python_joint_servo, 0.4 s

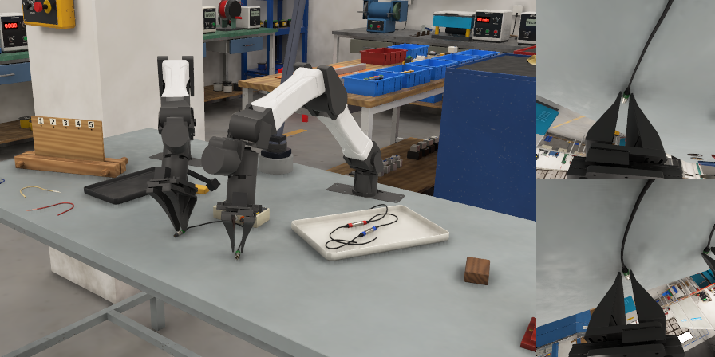R joints 36 51 59 38 96 35, 523 41 17, 49 22 -84, -4 97 23, 15. L joints 10 47 62 53 99 37, 559 210 18, 33 11 -94, -46 89 -6, 15. Camera 1588 839 564, -83 -45 -31, -48 88 1
right.servo_j([0.624, 0.891, 1.024, 0.670, 1.683, 0.614])
right.gripper.move(0.015)
left.servo_j([0.183, 0.822, 1.075, 0.931, 1.736, 0.642])
left.gripper.move(0.015)

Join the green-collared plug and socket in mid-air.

right.servo_j([0.624, 0.895, 1.024, 0.663, 1.680, 0.618])
right.gripper.move(0.012)
left.servo_j([0.183, 0.830, 1.075, 0.929, 1.742, 0.647])
left.gripper.move(0.012)
